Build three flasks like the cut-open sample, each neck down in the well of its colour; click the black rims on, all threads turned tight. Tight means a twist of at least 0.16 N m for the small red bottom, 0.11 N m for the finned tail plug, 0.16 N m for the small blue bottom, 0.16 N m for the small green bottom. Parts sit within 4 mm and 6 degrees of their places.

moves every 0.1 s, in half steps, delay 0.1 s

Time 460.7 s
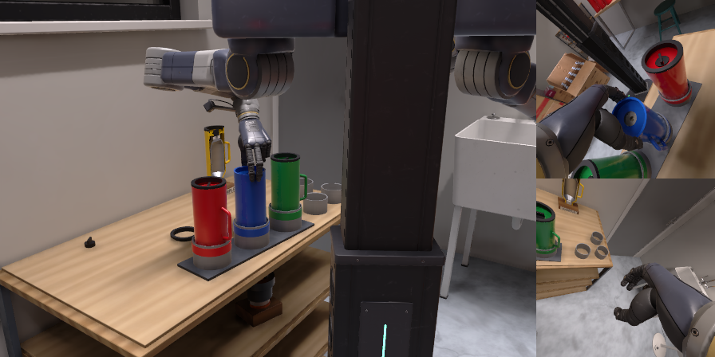C518 R600569572500600500478500597044t515517624i524576625m506576625r490540566l478539559e660558507 L487602564500600500470500595084t517502624i524403625m506404625r490457556l478459551e442531530

Lt500508499i500493499m500492500r500502502l500501502
Lt499508499i500493499m500492500r500501504l501503503
L501500498r500503505l501502505
Lt499502499r500501506l500501503
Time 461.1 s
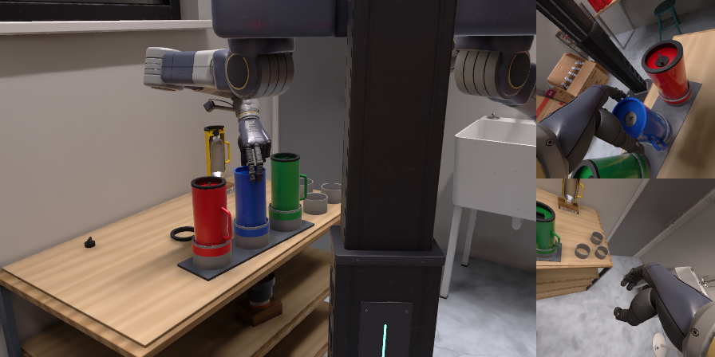C518 R600569572500600500478500597044t515517624i524576625m506576625r490540566l478539559e660558507 L487602564500600500470500595096t517511624i524394624m507395625r490459559l479461554e442531530

Ll500500502
Lt499501500r500499503l500500502
Lr500500502
Lr500500502l501500502
hold
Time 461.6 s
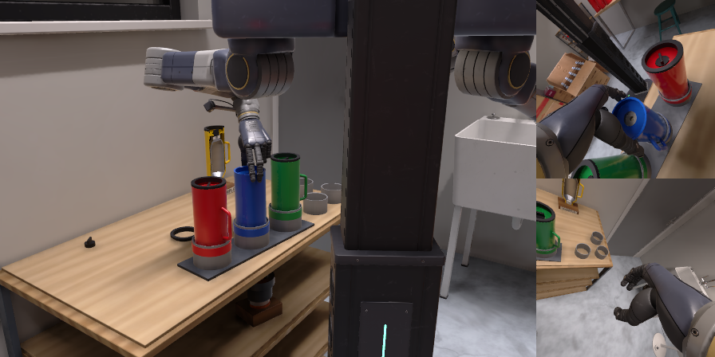C518 R600569572500600500478500597044t515517624i524576625m506576625r490540566l478539559e660558507 L487602564500600500470500595096t515512623i524394624m507394625r490460565l479461558e442531530

Lr500500501l500500502
hold
Ll500500501
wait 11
L500482497
L500458497502502501500
L501458496
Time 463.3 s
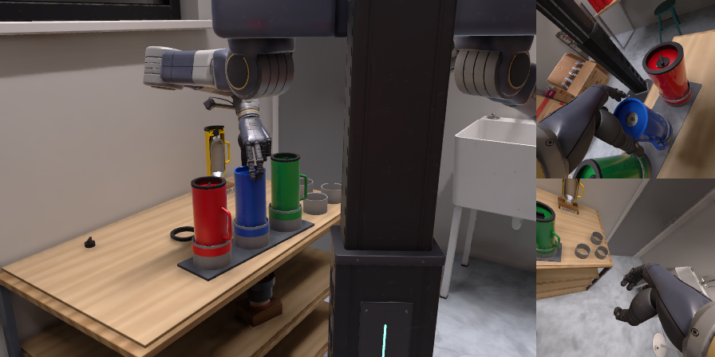C518 R600569572500600500478500597044t515517624i524576625m506576625r490540566l478539559e660558507 L487600564500600500470500595096t515512623i524394624m507394625r490460566l479461560e441531530

L501480496500500500500
hold
hold
hold
